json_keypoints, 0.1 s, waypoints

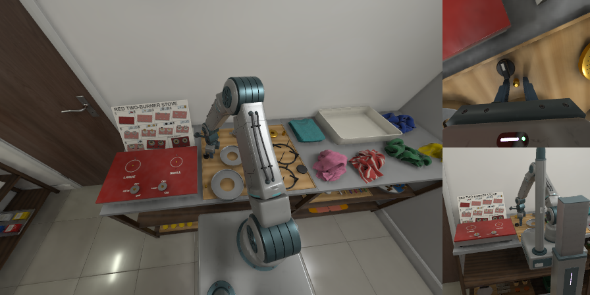R 547 150 22, 0 0 -100, 96 -29 0, 28. Base. Camera -1 144 758, 63 -6 -78, -9 -100 0
{"arm": {"points": [546.9, 149.8, 142.5, 523.6, 157.2, 22.5, 569.8, 143.2, 22.4]}, "base": [0.0, 0.0, 0.000]}

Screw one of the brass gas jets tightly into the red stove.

{"arm": {"points": [547.5, 149.6, 142.8, 536.6, 153.0, 22.9, 556.0, 147.1, 22.7]}, "base": [0.2, 0.0, 0.000]}
